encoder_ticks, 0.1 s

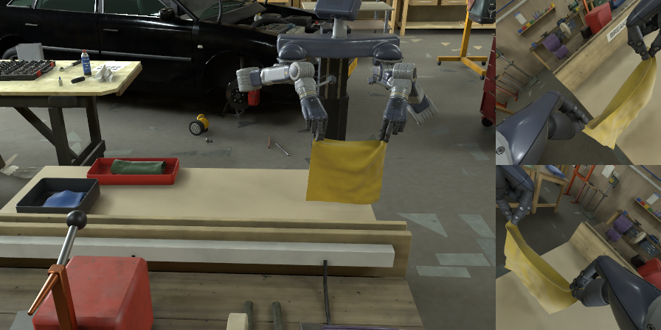R joints 32 97 -74 69 82 -71 22, 639 -130 1112, -2 7 -100, 95 30 0, 0, tips 13 41 125, 23 48 125, 4 51 125, -10 43 56, -22 42 51. L joints 15 77 -39 69 46 -91 17, 640 94 1110, -3 -10 -99, -96 28 0, 0, tips 14 -45 124, 26 -47 125, 6 -51 126, -10 -42 56, -22 -42 51. Torso joints 581. Base. Camera 2216 -307 1744, -90 -4 -43, -4 100 -1
2416,3152,1201,2837,2975,1243,2299,0,13,41,125,23,48,125,4,51,125,-10,43,56,-22,42,51,2223,2925,1604,2831,2572,1009,2244,0,14,-45,124,26,-47,125,6,-51,126,-10,-42,56,-22,-42,51,581,0,0,2048

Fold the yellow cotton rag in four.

2416,3152,1201,2837,2976,1243,2299,0,18,68,113,20,35,120,5,38,118,-11,43,56,-22,42,51,2223,2925,1604,2831,2572,1009,2243,0,18,-69,112,20,-37,120,5,-38,119,-10,-42,56,-21,-41,52,581,0,0,2048
